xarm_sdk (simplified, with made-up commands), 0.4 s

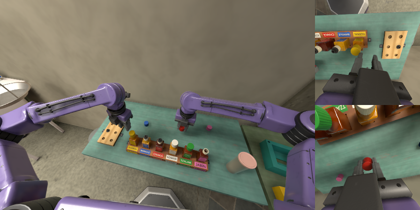R 463 -103 842, 0 0 -100, 25 97 0, 28. L 402 194 910, 0 -1 -100, 35 94 -1, 30. Base. Head 5 46. Camera 130 8 1361, 69 6 -72, 9 -100 0
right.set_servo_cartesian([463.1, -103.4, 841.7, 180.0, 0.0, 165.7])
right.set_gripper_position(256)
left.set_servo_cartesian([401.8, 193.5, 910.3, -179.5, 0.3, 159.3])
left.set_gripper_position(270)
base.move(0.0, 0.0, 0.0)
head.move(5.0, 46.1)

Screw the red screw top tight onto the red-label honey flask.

right.set_servo_cartesian([435.1, -69.3, 870.1, 180.1, 0.1, 222.7])
right.set_gripper_position(168)
left.set_servo_cartesian([434.6, 305.6, 854.4, -179.9, 0.1, 159.3])
base.move(-0.1, 0.0, 0.0)
head.move(5.1, 46.0)
